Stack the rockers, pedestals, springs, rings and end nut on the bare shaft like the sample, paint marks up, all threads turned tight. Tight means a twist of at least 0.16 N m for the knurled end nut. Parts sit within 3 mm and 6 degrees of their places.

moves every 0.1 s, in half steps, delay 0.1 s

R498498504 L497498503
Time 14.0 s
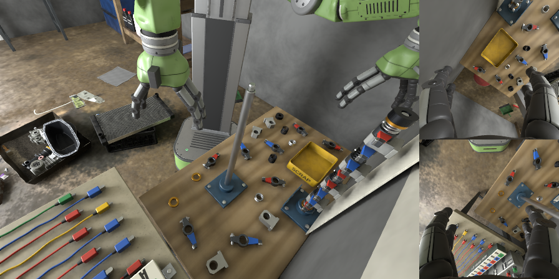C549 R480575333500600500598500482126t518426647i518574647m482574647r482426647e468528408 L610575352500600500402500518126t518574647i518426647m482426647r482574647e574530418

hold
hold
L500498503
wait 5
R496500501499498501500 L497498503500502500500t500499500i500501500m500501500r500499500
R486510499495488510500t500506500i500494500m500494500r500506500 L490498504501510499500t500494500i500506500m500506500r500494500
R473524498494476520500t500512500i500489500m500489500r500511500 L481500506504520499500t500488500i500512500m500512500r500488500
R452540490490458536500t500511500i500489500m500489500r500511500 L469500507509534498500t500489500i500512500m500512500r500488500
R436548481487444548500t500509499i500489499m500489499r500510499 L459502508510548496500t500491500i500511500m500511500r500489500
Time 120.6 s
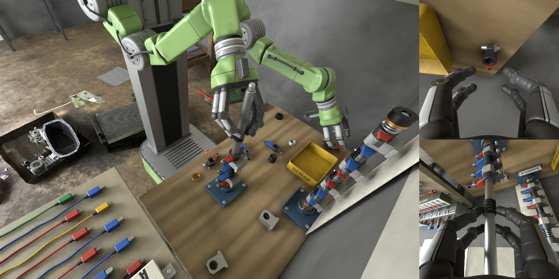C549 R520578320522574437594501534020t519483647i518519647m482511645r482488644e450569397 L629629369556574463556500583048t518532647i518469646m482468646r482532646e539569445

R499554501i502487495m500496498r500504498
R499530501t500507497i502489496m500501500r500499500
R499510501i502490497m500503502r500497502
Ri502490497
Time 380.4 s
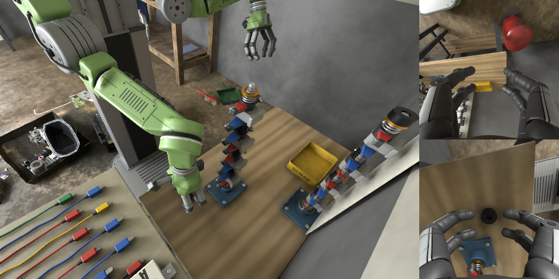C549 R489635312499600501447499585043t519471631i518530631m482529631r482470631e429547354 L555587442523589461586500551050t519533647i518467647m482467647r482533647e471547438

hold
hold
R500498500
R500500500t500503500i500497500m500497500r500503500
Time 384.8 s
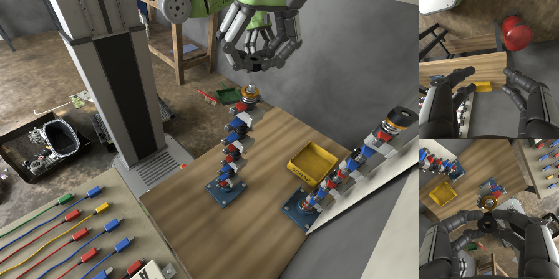C549 R519541328500600500402500482013t519484629i518513631m482511631r482485632e452505354 L555587442523589461586500551050t519533647i518467647m482467647r482533647e471547438

R499500499
hold
Re491480502
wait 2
R496504490
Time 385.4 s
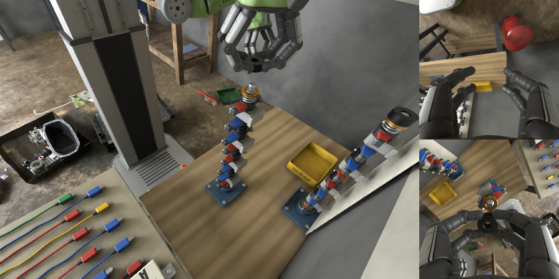C549 R519541328500600500402500482013t519484629i518513631m482511631r482485632e452505354 L555587442523589461586500551050t519533647i518467647m482467647r482533647e471547438

R495510480
R495512472e500506489
R495512474e500504489
R496512484499498499500e497506494
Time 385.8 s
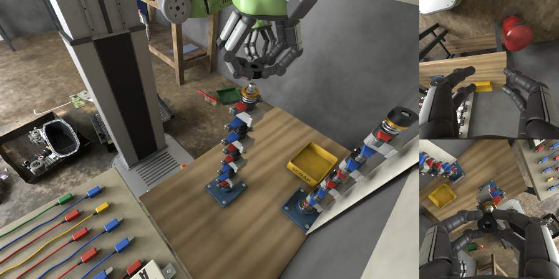C549 R519543324500600500402500482013t519484629i518513631m482511631r482485632e452506352 L555587442523589461586500551050t519533647i518467647m482467647r482533647e471547438

R496512496e499510499
R497510500e499510501
R496508501e501512499 Le500500500
R497506500
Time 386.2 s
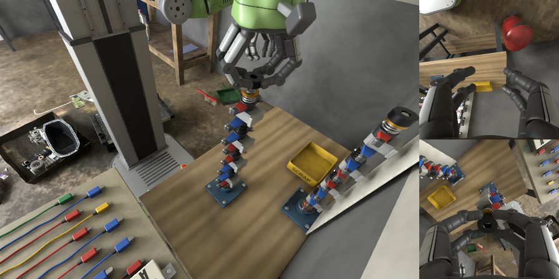C549 R519546322500600500402500481013t519484629i518513631m482511631r482485632e452508351 L555587442523589461586500551050t519533647i518467647m482467647r482533647e471547438

R497506500
hold
hold
R496502501500532500500
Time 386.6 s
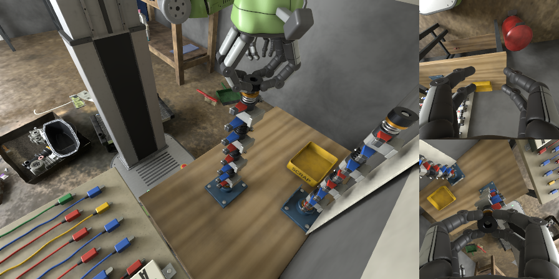C549 R519547322500600500402500481013t519484629i518513631m482511631r482485632e452509351 L555587442523589461586500551050t519533647i518467647m482467647r482533647e471547438

R497502503500568500500e494478503 Le500502500
R497502503500594500500
R497502503500608500500
R497502503500614500500
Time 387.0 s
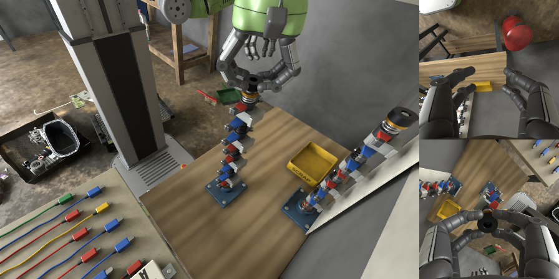C549 R519547322500600500402500521013t519484629i518513631m482511631r482485632e451506352 L555586442523589461586500551050t519533647i518467647m482467647r482533647e471547439

R499502501500616500500
R499502501500616500500e499484501
R497502500500616500500e501494499
R497502500500616500500e503500500
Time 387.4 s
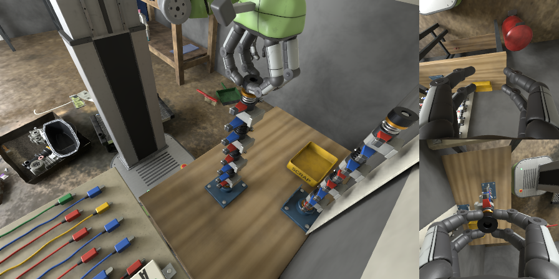C549 R520547323500600500449501586013t519484629i518513631m482511631r482485632e450501352 L555587442523589461586500551050t519533647i518467647m482467647r482533647e471547438

R497502500500616500500e504500499
R497502500500616500500e503500497
R497502500500616500500e503500497
R496502498501616499500e503502497
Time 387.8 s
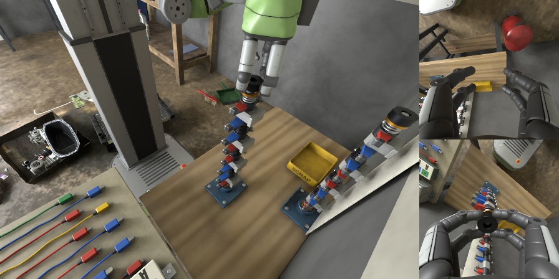C549 R520547323500600499529501596013t519484629i518513631m482511631r482485632e450501352 L555587442523589461586500551050t519533647i518467647m482467647r482533647e471547438

R496502498501616499500e503502497
R496502498500616500500e503500497
R496502498501616501500r500513493e503500497
R494502500501616499500e502502496
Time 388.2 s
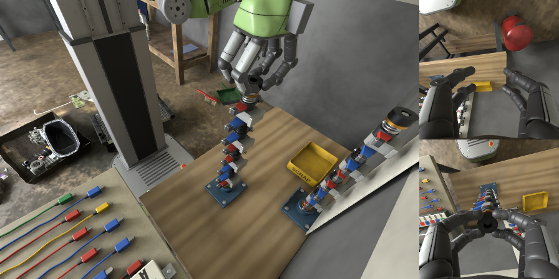C549 R521547322500600499590500543013t519484629i518513631m482511631r482485632e451501352 L555587442523589461586500551050t519533647i518467647m482467647r482533647e471547438

R494502500501616499500e499502499
R494502500500614500500e500502497
R494502500500616500500e501502499
R494502500500616500500e499504499
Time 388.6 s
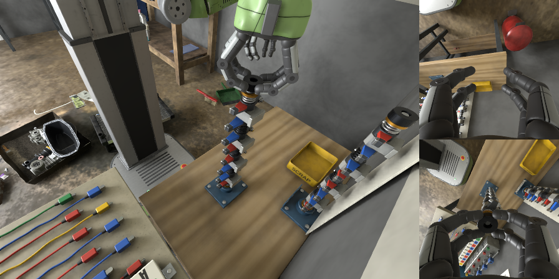C549 R520547322500600500593500463013t519484629i518513631m482511631r482485631e451501352 L555587442523589461586500551050t519533647i518467647m482467647r482533647e471547438

R493502501501616499500e499502499
R493502501501616499500e497502500
R493502501500616500500e497504500
R494500503500614500500
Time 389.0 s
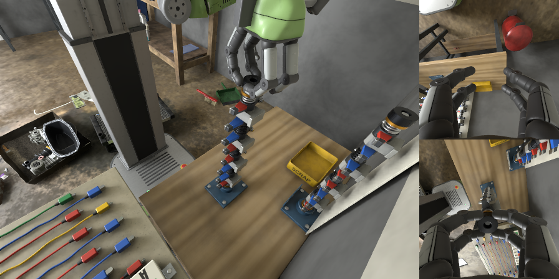C549 R520547322500600500525500403013t519484629i518513631m482511631r482485631e450501352 L555587442523589461586500551050t519533647i518467647m482467647r482533647e471547438

R494500503500612500500e499500501
R494500503501598499500
R496500501500576500500
R496500501500542500500
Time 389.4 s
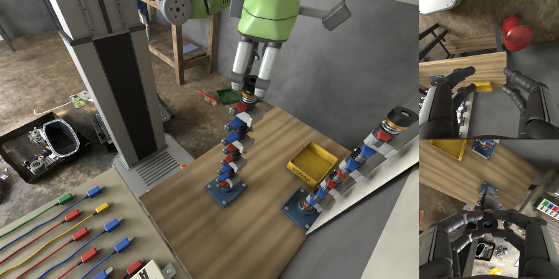C549 R520547322500600501453501412013t519484629i518513631m482511631r482485631e450499352 L555587442523589461586500551050t519533647i518467647m482467647r482533647e471548439

R496500501499516499500
hold
hold
R496502501500498500500i500492496m500494497r500510495
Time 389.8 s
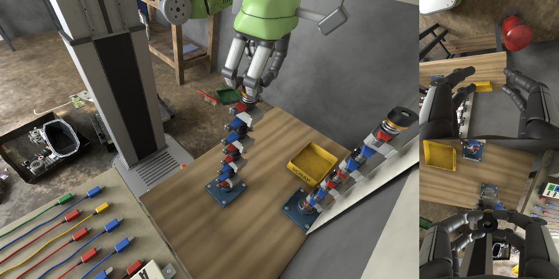C549 R519547322500600500442500419013t519484629i518513631m482511631r482485631e449499352 L555587442523589461586500551050t519533647i518467647m482467647r482533647e471548439

Rt500501500i500497499m500498499r500504499
R496502501500498500500t500499500i500501500m500501500r500499500
R496502501500492500500t500498500
R497502500500464500500t500497500i500502500m500502500r500498500e504516499 Le500498500
R497500500500432500500t500497500i500503500m500503500r500497500
R497498500500404500500t500494500i500508500m500508500r500494500
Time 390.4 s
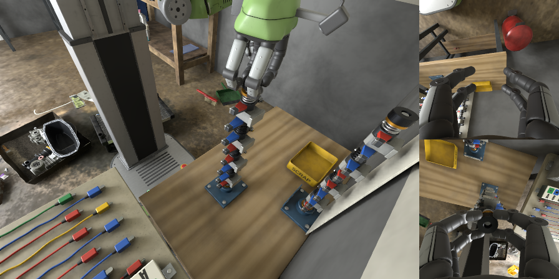C549 R520548322500600500451500413016t519482629i518515631m482512630r482484632e450500352 L555587442523589461586500551050t519533647i518467647m482467647r482533647e471548439

R500498500500390500500t500496501i500507500m500510500
R500498500500384500500t500499501i500504499m500507500r500497499
R500498500501382499500m500503500
R499498501500382500500
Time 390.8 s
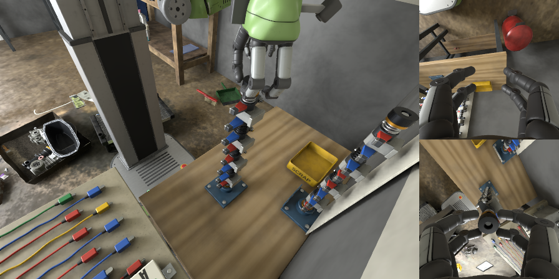C549 R520548322500600500523500403028t519477630i518521631m482521631r482479631e451504352 L555587442523589461586500551050t519533647i518467647m482467647r482533647e471548439

R497500500500382500500e503504500
R499498501500382500500
R499498501500382500500e501500499
R497500503500380500500e503500500
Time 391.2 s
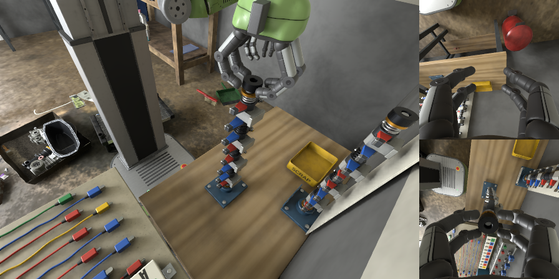C549 R520548322500600500593500463026t519479630i518521630m482521631r482479631e452506351 L555587442523589461586500551050t519533647i518467647m482467647r482533647e471547438

R497500503500382500500
R497500503500382500500e501502499
R496498501500382500500e501498499
R496498501500380500500e500496500
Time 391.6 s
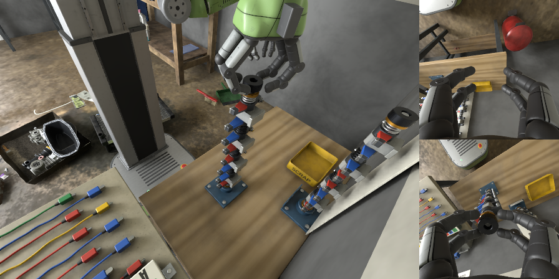C549 R520548322500600500593500536026t519479630i518521630m482521631r482479631e452506352 L555587442522589461586500551050t519533647i518467647m482467647r482533647e471547438

R496500501500382500500e500500500
R496498501500382500500e500498500
R494498503500382500500
R496498501500382500500e499500501 Le500502500
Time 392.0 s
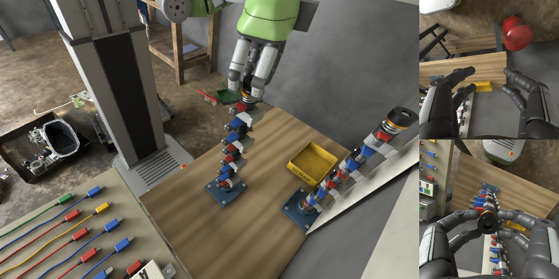C549 R520548323500600500534500594026t519479630i518521630m482521631r482479631e452506352 L555587442523589461586500551050t519533647i518467647m482467647r482533647e470546438

R494498500500382500500e499498499
R494498500500380500500e499500499
R494500500500382500500e499504499
R496498498500382500500e499500499
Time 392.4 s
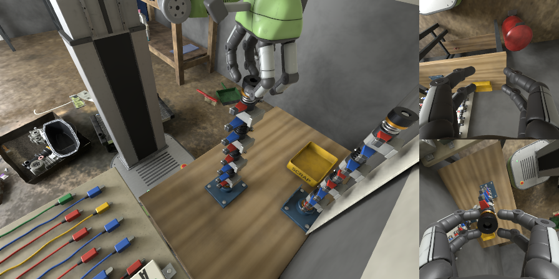C549 R520548323500600500452500587026t519479630i518521630m482521631r482479631e451506352 L555587442523589461586500551050t519533647i518467647m482467647r482533647e471547438

R496498498500382500500e499500499
R496498498500382500500
R496500498500384500500
R496498498500400497500
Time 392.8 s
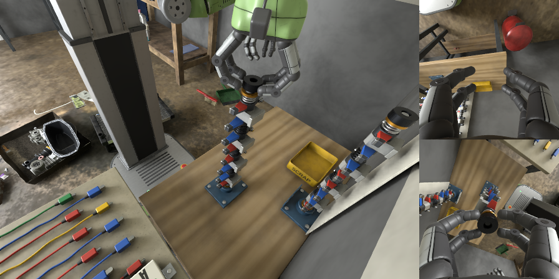C549 R519548322499600500402499521026t519479630i518521630m482521631r482479631e451507352 L555587442523589461586500551050t519533647i518467647m482467647r482533647e471547438

R496498498501422499500
R497498500500456500500
R497498500
hold
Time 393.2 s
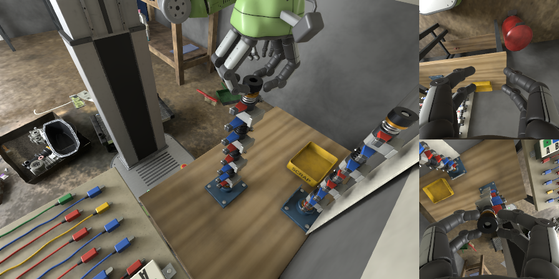C549 R519548322500600500406500465026t519479630i518521630m482521631r482479631e452510351 L555587442523589461586500551050t519533647i518467647m482467647r482533647e471547438

hold
hold
hold
Rt499505500i500496500m500495500r500505500
hold
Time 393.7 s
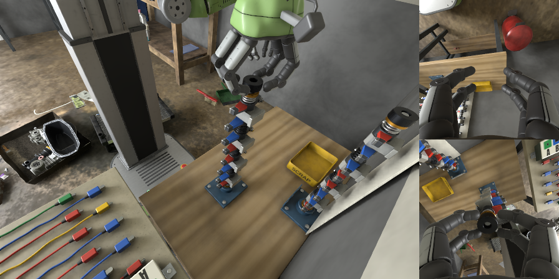C549 R519548322500600500406500465026t519479630i518521630m482521631r482479631e452510351 L555587442523589461586500551050t519533647i518467647m482467647r482533647e471547438

Ri500496500m500495500r500505500
Rt500498500i500495500m500495500r500505500
R496500501500502500500t500498500i500498500m500499500r500501500
R496498501500504500500t500501499i500497499m500497498r500504498
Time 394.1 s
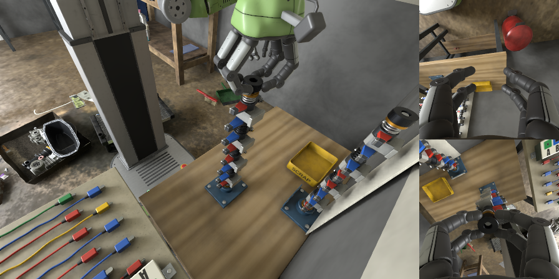C549 R519548322500600500406500465018t518481630i518515630m482515631r482484631e452510351 L555587442523589461586500551050t519533647i518467647m482467647r482533647e471547438

R496498501500510500500t500504498i500495497m500495497r500506496
R497498500500520500500i500497498m500496498r500505497
R497500500500544500500t500505499i500495498m500496499r500506498
R496498501500570497500t500505498i500494497m500495498
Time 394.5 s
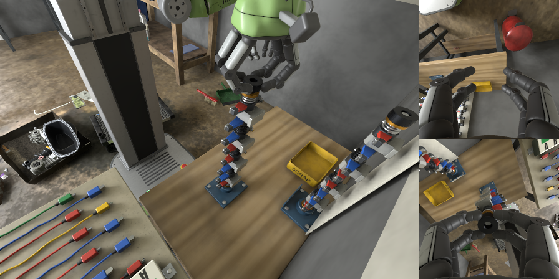C549 R519548322500600500403500476016t518482630i518515629m482512629r482486629e452509351 L555587442523589461586500551050t519533647i518467647m482467647r482533647e471547438

R496498501500592497500t500506498i500492497m500494498r500507497
R496500501500608500500t500507497i500491496m500493497r500508496
R496500501500616500500t500508496i500490495m500492496r500510495
R496500501500618500500i500489494m500491495r500511494
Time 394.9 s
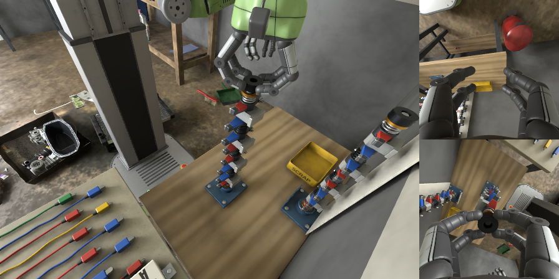C549 R520548323500600499415500552016t518482631i518514630m482512629r482486630e451504352 L555587442523589461586500551050t519533647i518467647m482467647r482533647e471547438

R496500501500618500500
R496500501500616500500e500486500
R496500501501616499500e501498499
R496500501501618499500e503500497
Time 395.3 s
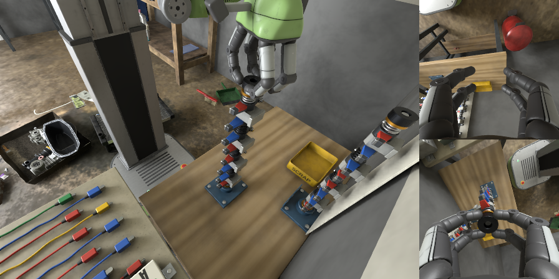C549 R520548323500600499482501598016t518482631i518514630m482512629r482486630e450501352 L555587442523589461586500551050t519533647i518467647m482467647r482533647e470547438

R496500501500618500500e503500497
R496500501500616500500e504502499
R496500501500616500500
R496500501501616499500e503496497
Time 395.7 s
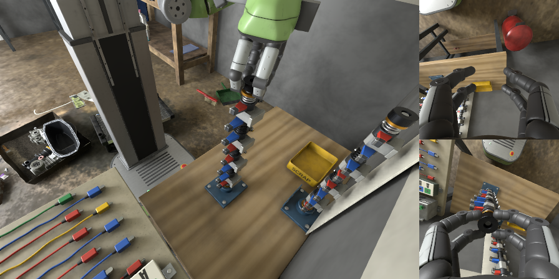C549 R520548322499600499553501585016t518482631i518514630m482512629r482486630e451501352 L555587442523589461586500551050t519533647i518467647m482467647r482533647e470547438

R494500500501618499500e503502497
R494500500500618500500e501504499
R496500501500616500500e501500499
R496500501499616499500t500508495m500490494r500510495e501502499
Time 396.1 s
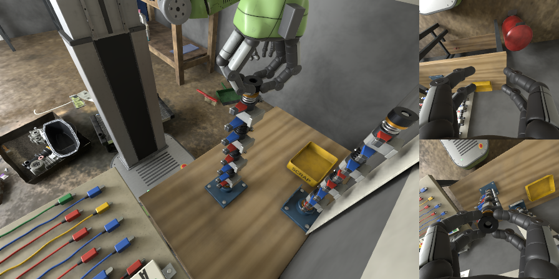C549 R520548322499600500600501507016t518483631i518514630m482512629r482486630e451500352 L555587442523589461586500551050t519533647i518467647m482467647r482533647e471547438

R496500501499618499500e501502499
R496500501500618500500e501500499
R496500501500616500500e500502497
R496500501500616500500e499504499
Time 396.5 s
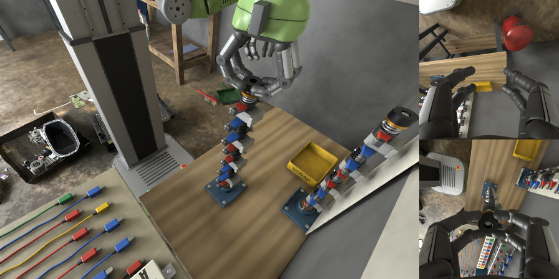C549 R520548322500600500578501438016t518483630i518515630m482512629r482486630e451500352 L555587442523589461586500551050t519533647i518467647m482467647r482533647e471547438

R496500501500618500500e499502499
R496500501500618500500e497500500
R496500501500618500500e499502501
R496500501500614500500e497500500
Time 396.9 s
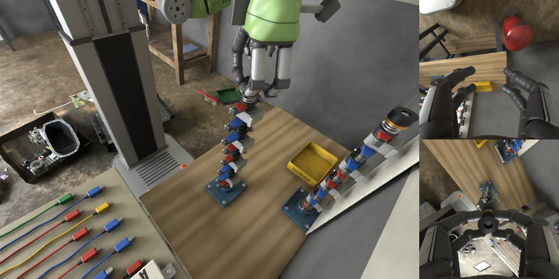C549 R520548322500600500506500400016t518483630i518514630m482512629r482486630e450500352 L555587442523589461586500551050t519533647i518467647m482467647r482533647e471547439

R496500501500598500500e499502501
R496500501500578500500
R496500501500544500500
R497500500500516500500e501504499
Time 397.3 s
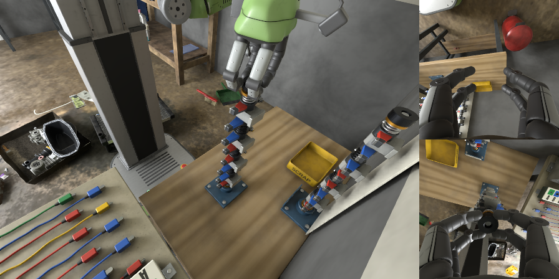C549 R519548322500600500444501417016t518483630i518514630m482512629r482486630e450500352 L555587442523589461586500551050t519533647i518467647m482467647r482533647e471547439

Rt500506497i500493497m500493496r500506498
Rt500507496i500491496m500492495r500507497
Rt500506497i500493496m500493496r500506497
Rt500502499i500497499m500498499r500502499
Rt500499500i500501500m500501500r500499500
R496500498500498500500t500498500
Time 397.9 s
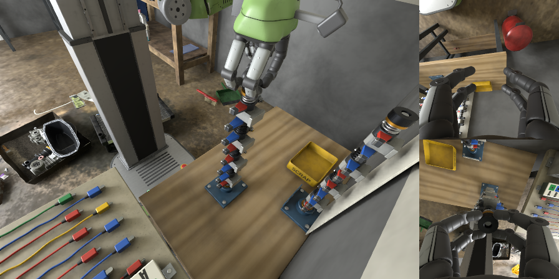C549 R519548322500600500442500418016t518483631i518515630m482512629r482486630e450501352 L555587442523589461586500551050t519533647i518467647m482467647r482533647e471548439

R497500500500492500500t500497500i500502500m500503500r500498500
R497498500500464500500t500497500i500503500m500503500r500497500
R499498499500432500500t500496500i500505500m500505500r500495500
R499498499500406500500t500498500
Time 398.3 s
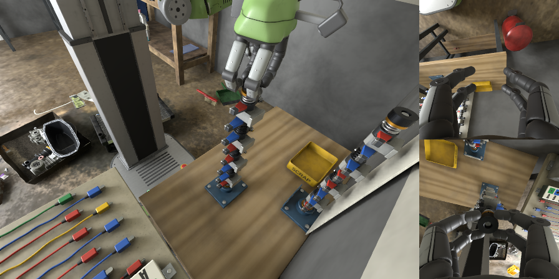C549 R519548322500600500451500413021t518480631i518516630m482514629r482484630e450501352 L555587442523589461586500551050t519533647i518467647m482467647r482533647e471548439

R499498499500390500500m500505501r500496500
R499498501500384500500t500501500r500498500
R499498501500382500500m500503501
R499500501501382499500
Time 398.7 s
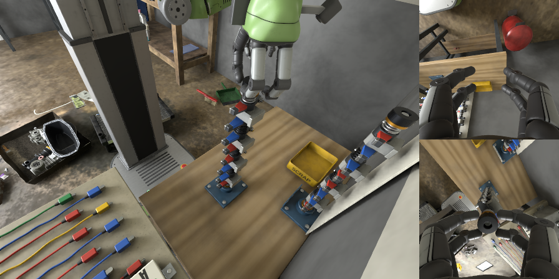C549 R520548322500600500523500403026t518478631i518520630m482519630r482479630e451504351 L555587442523589461586500551050t519533647i518467647m482467647r482533647e471548439

R499500501501382499500e501502499
R497498500500382500500
R499498501500382500500e503498500
R497500503500382500500e503502500
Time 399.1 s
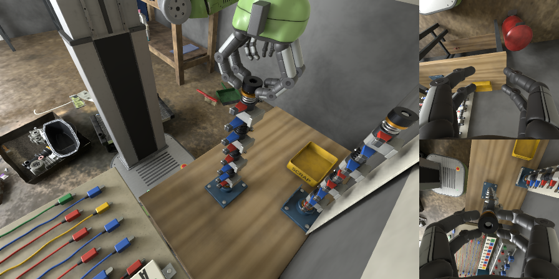C549 R520548322500600500593501463026t518479631i518520630m482520630r482479630e452506351 L555587442523589461586500551050t519533647i518467647m482467647r482533647e471547438

R497498503500382500500e500498500
R497498503500380500500e500500500
R497498503500380500500e501500499
R496500501500382500500e500502500
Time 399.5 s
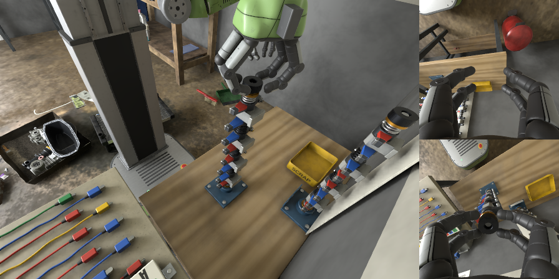C549 R520548322499600500589500546026t518479631i518520630m482520630r482479630e452506352 L555587442523589461586500551050t519533647i518467647m482467647r482533647e471547438

R496498501500382500500e499500501
R496498501500382500500e499500499
R494498503500382500500e499500499
R493500501500382500500e497500500
